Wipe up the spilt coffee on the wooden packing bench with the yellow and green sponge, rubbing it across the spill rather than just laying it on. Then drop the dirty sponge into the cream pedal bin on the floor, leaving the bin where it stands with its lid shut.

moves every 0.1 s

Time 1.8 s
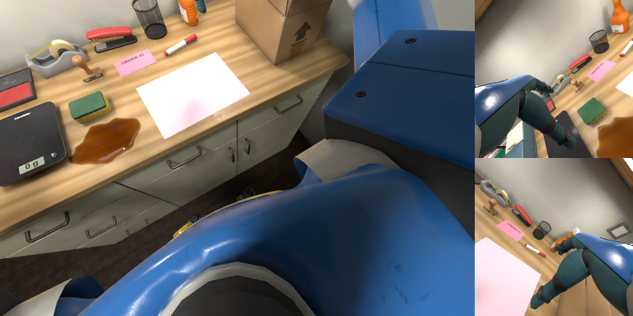C569 R477551364500600500451500587096t515488623i521606624m504606625e564539348 L389553319500600500549500413096t515512623i521394624m504394625e372549233 E471569

R501499499 L501499499
E510492
E535474
E566452
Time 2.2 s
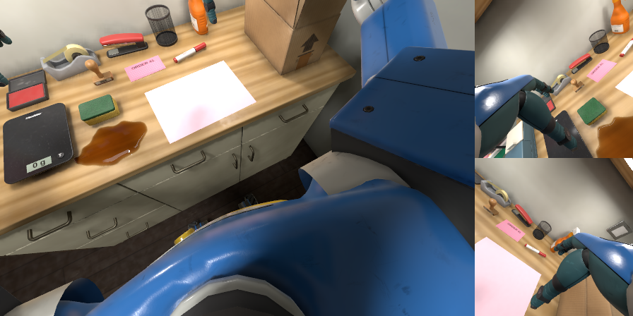C566 R486552364500600500458500591096t515488623i521606624m504606625e573540342 L396554326500600500542500409096t515512623i521394624m504394625e372550242 E476565

E587437
E587437
L500498499 E566452
hold
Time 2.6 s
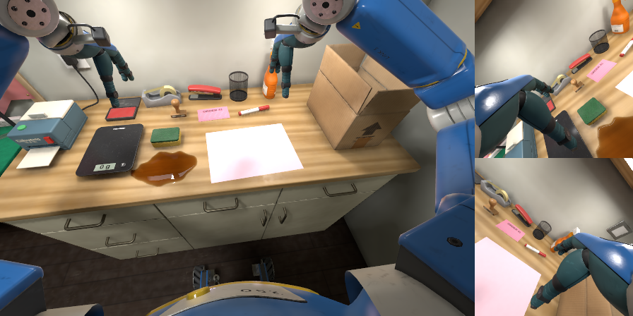C551 R531557357500600500491500600096t515488623i521606624m504606625e605544307 L433558351500600500509500400096t515512623i521394624m504394625e382554280 E495551

hold
hold
hold
hold
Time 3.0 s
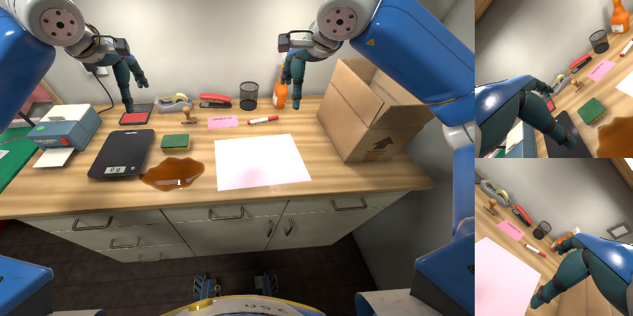C550 R535557355500600500494500600096t515488623i521606624m504606625e607545303 L437559353500600500506500400096t515512623i521394624m504394625e384555283 E497550

hold
L501500499t500499500i500501500m500501500
L503506500t500496501i500505501m500505500
L505515502i500506501
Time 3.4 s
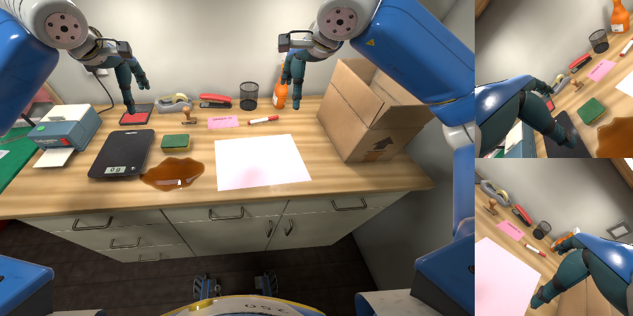C550 R535557355500600500494500600096t515488623i521606624m504606625e607545303 L437561353500600500506500400096t515510624i521398625m504397625e384555283 E497550

L507526504t500493501i500507501m500505500
L509535506m500505500
L511542507t500495501m500501500
L513545508t500487502i500508501m500505500
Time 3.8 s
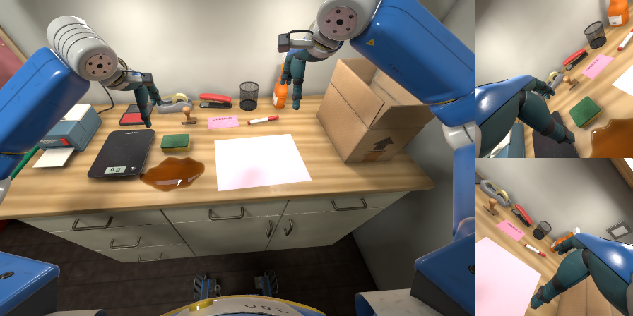C550 R535557355500600500494500600096t515488623i521606624m504606625e607545303 L441576356500600499506499400086t515503625i521403626m504401625e385562283 E497550

L513544508t500495501i500502500m500502500
L511539507t500489501i500506501m500505500
L508529505501500500500t500506498i500496499m500499500
L506519503m500499500
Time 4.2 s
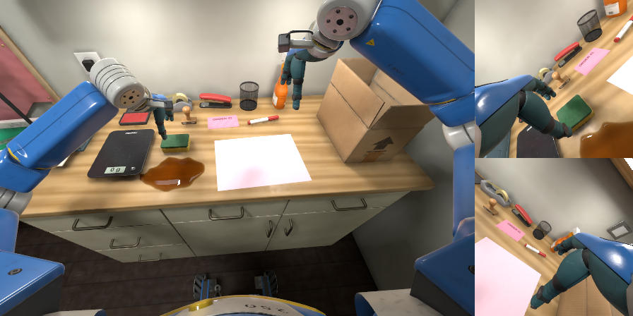C550 R535557355500600500494500600096t515488623i521606624m504606625e607545303 L445591359500600500506500400076t515497625i521407626m504404625e388571282 E497550

L503509501i500495499
hold
hold
hold
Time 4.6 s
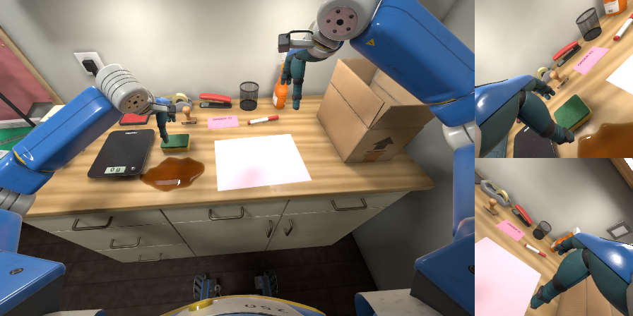C550 R535557355500600500494500600096t515488623i521606624m504606625e607545303 L446593360500600500506500400084t515503624i521403625m504403625e388572282 E497550

hold
hold
L500497498
R500498499
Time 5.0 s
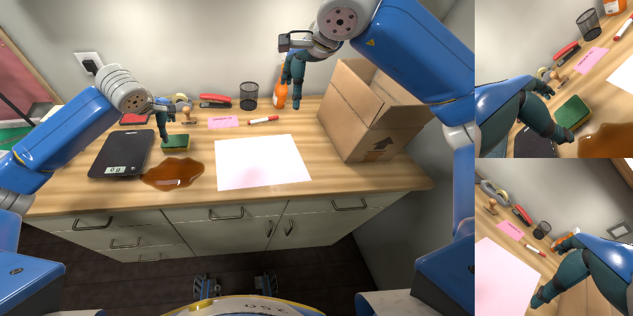C550 R535557355500600500494500600096t515488623i521606624m504606625e607545303 L446592359500600500506500400084t515503624i521403625m504403625e388572282 E497550

L500497498
hold
hold
hold
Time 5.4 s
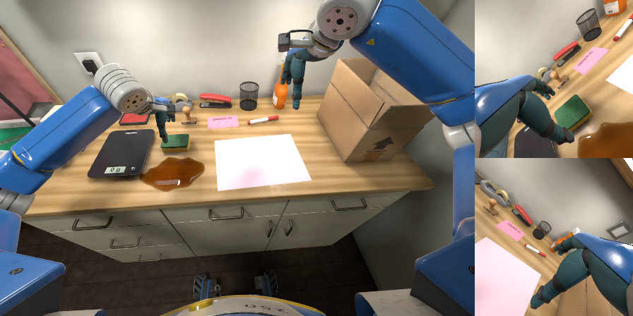C550 R535557355500600500494500600096t515488623i521606624m504606625e607545303 L446592359500600500506500400084t515503624i521403625m504403625e388572282 E497550

L499507503
L498516508500499500500
L498524510
L499528510500499500500
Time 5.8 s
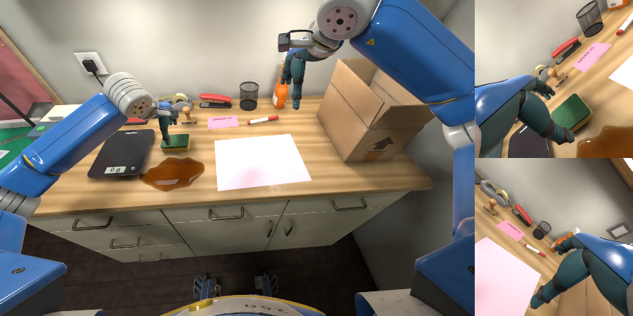C550 R535557355500600500494500600096t515488623i521606624m504606625e607545303 L445599363500600500507500400084t515503624i521403625m504403625e389574282 E497550

L499528505
L500526502t500496500i500504500m500505500
L500522499t500494501i500503500m500502500
L500518499t500497500i500504500m500504500
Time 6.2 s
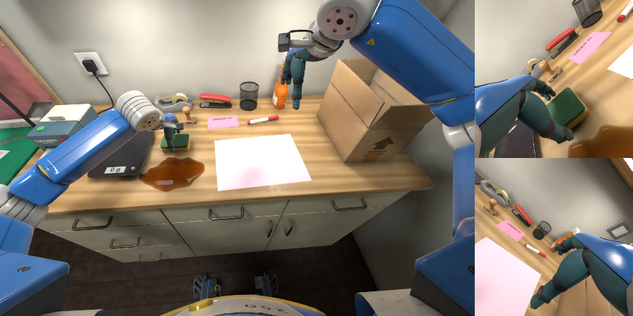C550 R535557355500600500494500600096t515488623i521606624m504606625e607545303 L445610364500600500507500400078t515499624i521406625m504406625e390579280 E497550

L500511499t500495500m500501500
Lt500501500m500502500
Lt500501500
Lt500494500i500506500m500506500
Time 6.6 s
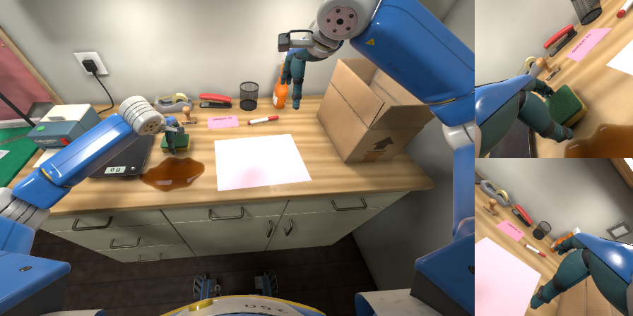C550 R535557355500600500494500600096t515488623i521606624m504606625e607545303 L445612364500600500507500400075t515498624i521408625m504408625e390581279 E497550

Lt500488500i500512500m500512500
Lt500488500i500512500m500512500
Lt500489500i500512500m500512500
Lt500489500i500511500m500511500
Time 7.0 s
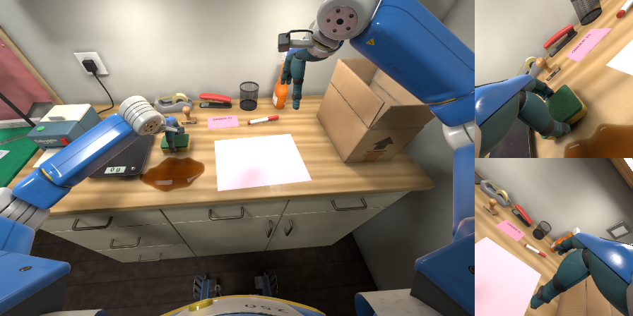C550 R535557355500600500494500600096t515488623i521606624m504606625e607545303 L445612364500600500507500400053t515489625i521421626m504420626e390581279 E497550

Lt500501500i500505500m500505500
Li500506500m500506500
Lt500497499i500503499m500502499
Lt500490499i500505499m500503499
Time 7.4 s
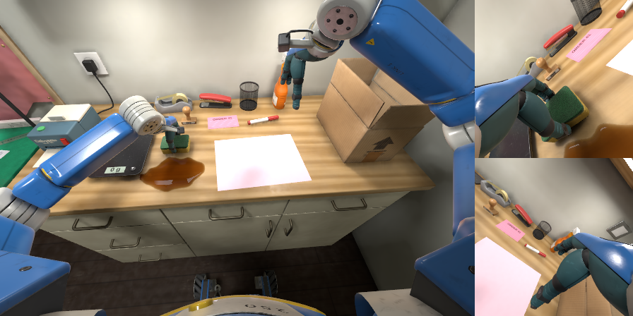C550 R535557355500600500494500600096t515488623i521606624m504606625e607545303 L445612364500600500507500400052t515491624i521425625m504424626e390581279 E497550

Lt500485499i500506499m500504499
Lm500504499
Lt500488499i500507499m500505499
Lt500489499i500507499m500505499
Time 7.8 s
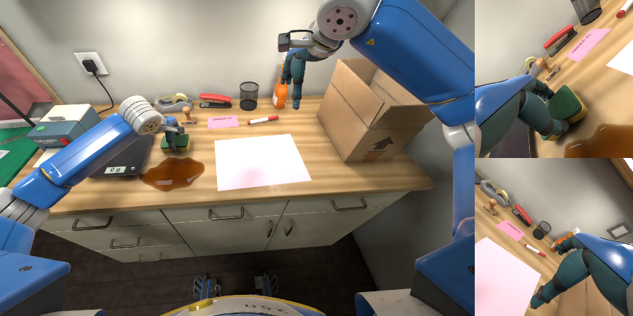C550 R535557355500600500494500600096t515488623i521606624m504606625e607545303 L445612364500600500507500400043t515484624i521427625m504425625e390581279 E497550

Lm500506499
Lt501490499i500507499
Lm500506499
L500494498t501490499i500507499
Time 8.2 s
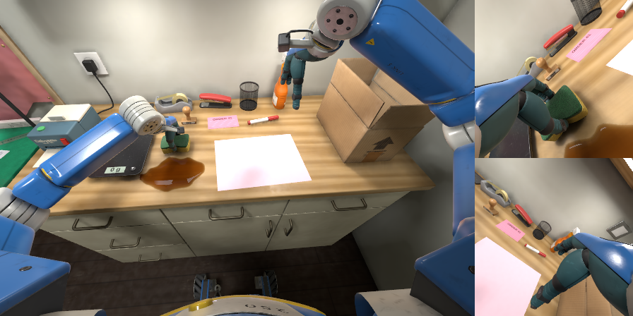C550 R535557355500600500494500600096t515488623i521606624m504606625e607545303 L445612364500600500507500400039t516482624i521430625m504427625e390581279 E497550

L501485497t500490499
L501479495500502500500m500505499
L502479493500507500500t500489499i500506499
L502485492500512500500m500505499
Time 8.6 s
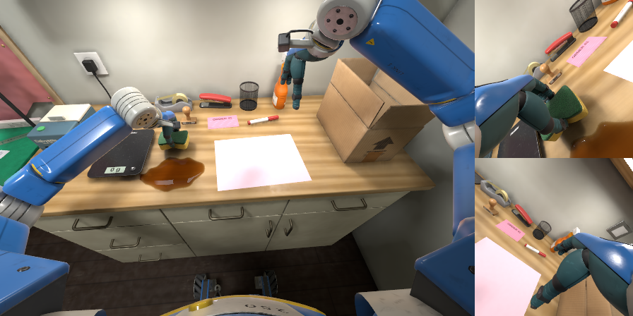C550 R535557355500600500494500600096t515488623i521606624m504606625e607545303 L445605362500600500501500400036t515481624i521431625m504429625e389578279 E497550

L502491491500516500500t500491499e490491493
L502497490500518500500t500493499i499505499e489492491
L503498490500519500500t500495499i500504499
L503499490500520500500t500496500i500503500m500503500
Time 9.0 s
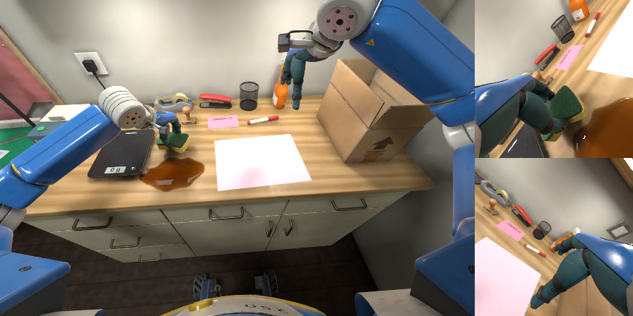C550 R535557355500600500494500600096t515488623i521606624m504606625e607545303 L447604359500600500476500403037t515482624i521431625m504429625e385575276 E497550

L503498490500520499500t500496500i500502500
L503500490500519499500t500496500
L503501491500517500500m500503499
L502505493500512500500t500495499
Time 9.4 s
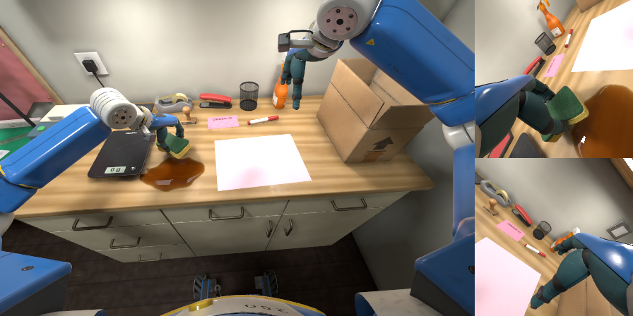C550 R535557356500600500494500600096t515488623i521606624m504606625e607545303 L448605355500600500452500412041t515485625i521430626m504428626e382574273 E497550

L501512494500507500500i500502499
L502517495
L502518496500501500500t500491499i500505499m500504499
L501514497t501487499i500508499m500505499
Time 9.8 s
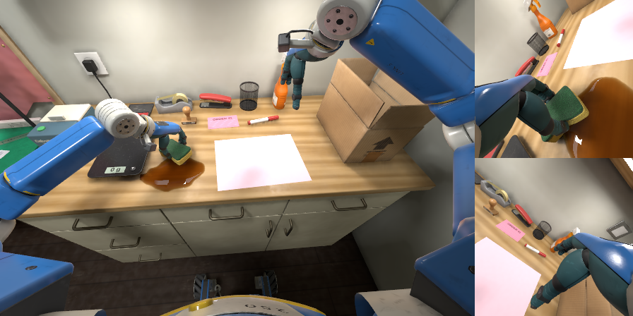C550 R535557356500600500494500600096t515488623i521606624m504606625e607545303 L448612354500600500448500415041t515485624i521430625m504428626e382576271 E497550

Lt501484498i500509498m500506498
hold
Lt500489499i500506499
Lt500493499i500503499m500503499
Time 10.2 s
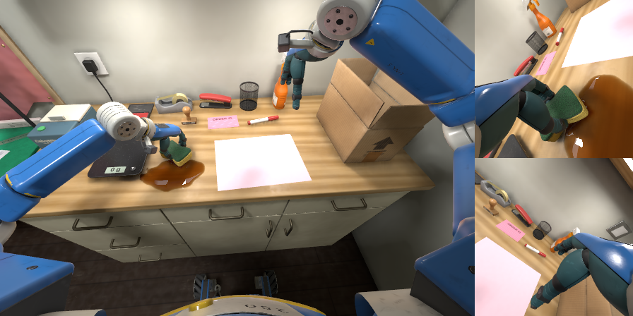C550 R535557356500600500494500600096t515488623i521606624m504606625e607545304 L448613353500600500448500415035t515481624i521432625m504430625e382577270 E497550

Lt500495500i500502500m500502500
Lt500495500
Lt500496500i500502500
L501500500
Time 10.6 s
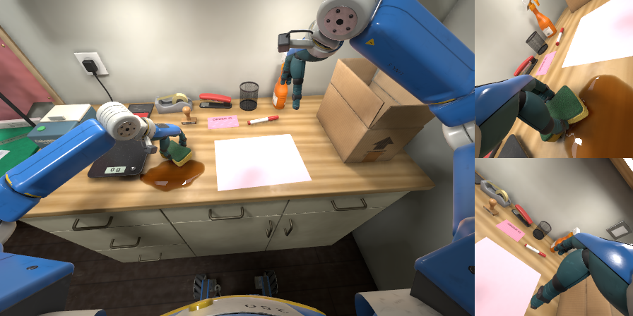C550 R535557356500600500494500600096t515488623i521606624m504606625e607545304 L448613354500600500448500415039t515484625i522430626m504429626e382577270 E497550

Lt500495499
hold
Lt500495499i500502499
Lt500493499i500503499
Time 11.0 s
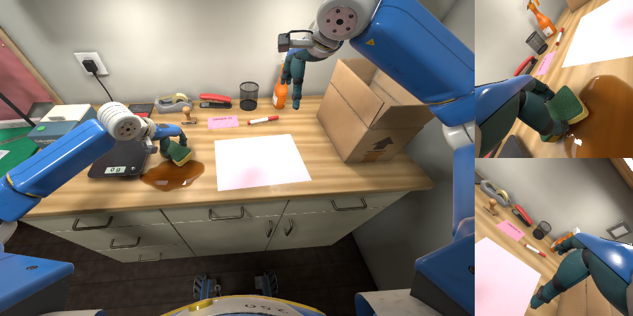C550 R535557356500600500494500600096t515488623i521606624m504606625e607545304 L448613354500600500448500415041t515486625i522430625m504429626e382577270 E497550

L499499497t501489499i499505499m500504499
L495500491t501485498i499508498m500505498
L490500483500501500500t501485498m500506498
L485500475i500508499
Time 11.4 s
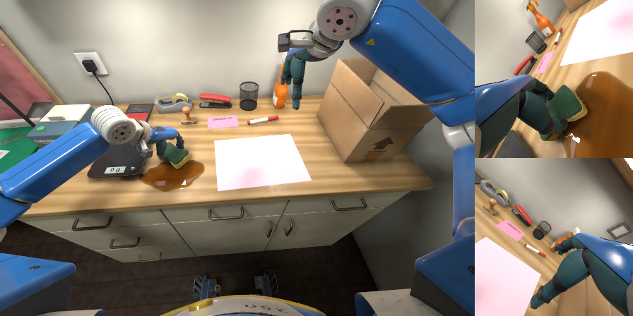C550 R535557355500600500494500600096t515488623i521606624m504606625e607545303 L446613349500600500447500415034t516480624i521431625m504430625e380576267 E497550

L482499470t500491499i500506499m500504499
L480500467t500494500i500504500
L480500466t500496500i500503500m500503500
L480500467t500496500i500502500m500502500
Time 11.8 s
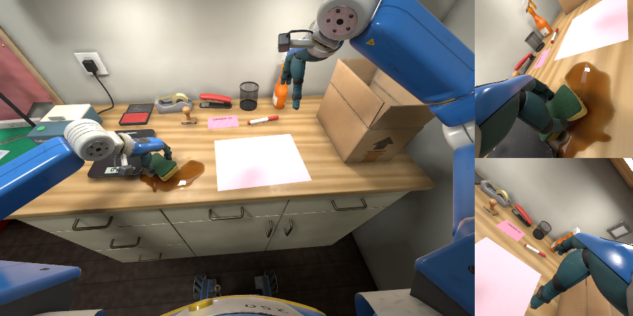C550 R535557356500600500494500600096t515488623i521606624m504606625e607545304 L438613337500600501447501415036t515482625i521430626m504429626e373572254 E497550

L481500469t500496500
L483501473
L488501477t500496499i500504499
L501501482
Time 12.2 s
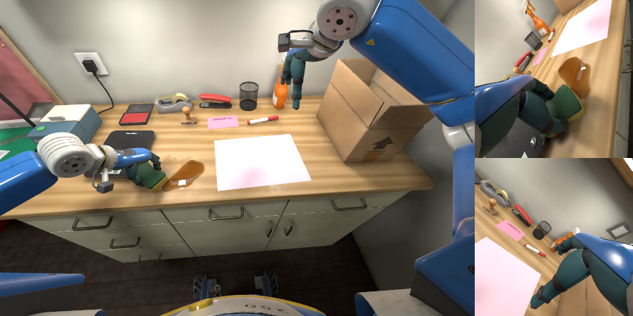C550 R535557356500600500494500600096t515488623i521606624m504606625e607545304 L432613327500600501447501415039t515483625i521429626m504428626e368564242 E497550

L514501486t500496499i500504499
L525501488
L531500488t501492499i500505499m500504499
L531500489t501488499i500507499m500505499
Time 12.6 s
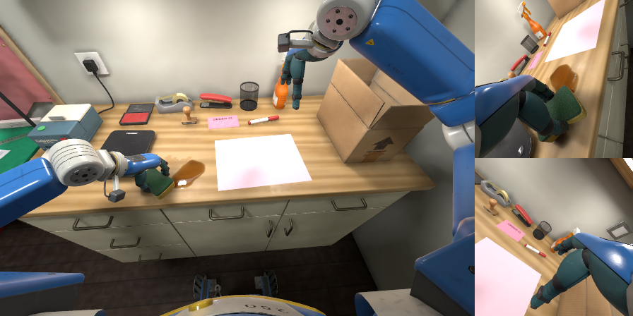C550 R535557356500600500494500600096t515488623i521606624m504606625e608545304 L442614322500600500447500415040t514485624i521431625m504429626e369567243 E497550

L527500491t502486499i500508499m500506499
L521499501
L516500511t502490499i500505499m500504499
L515500520t501493499i500502499
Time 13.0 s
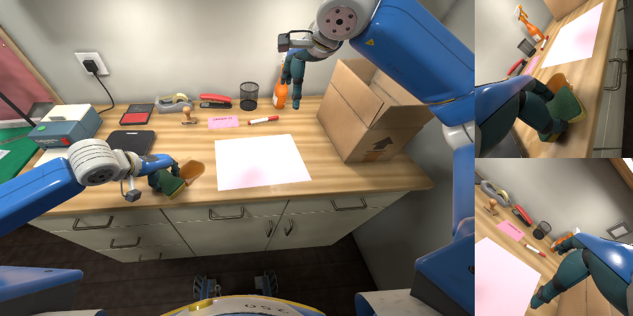C550 R535557356500600500494500600096t515488623i521606624m504606625e607545304 L449614324500600500447500415034t515482624i521434625m504431625e372573249 E497550

L516500524t501494499m500502499
L518500528i500501500
L519500529t500494500
L520500530i500501500
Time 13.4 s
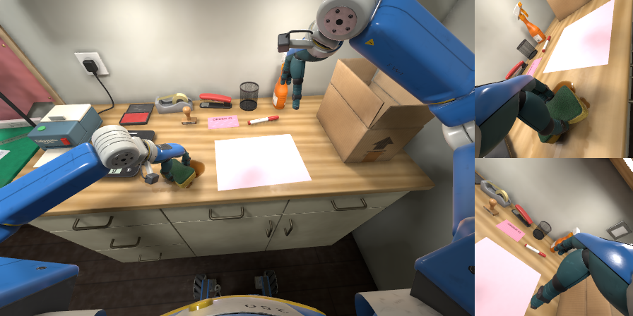C550 R535557356500600500494500600096t515488623i521606624m504606625e607545304 L456614334500600500447500415039t515486625i521432626m504431625e378578261 E497550

L520500530m500502500
L519500528m500501500
L517500526m500502500
L515500523t501489499i500503499
